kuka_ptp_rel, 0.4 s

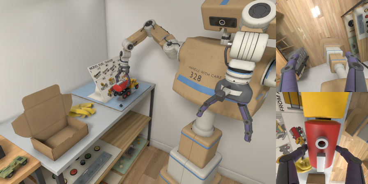R joints 45 119 -84 102 -43 17 -29, 133 -642 145, 17 5 -98, -35 94 -2, 73, tips 0 -46 146, 0 43 146. L joints 135 20 -108 99 -84 41 -106, 364 188 378, 0 0 -100, 0 -100 0, 126, tips 0 75 146, 0 -74 147. Torso joints 610. Base. Camera 832 313 690, -60 -66 -46, -75 66 3

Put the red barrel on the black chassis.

R: PTP_REL {A1 0.08, A2 -1.20, A3 -1.40, A4 -1.08, A5 1.03, A6 0.19, A7 -0.20}
R: GRIP(57.6)
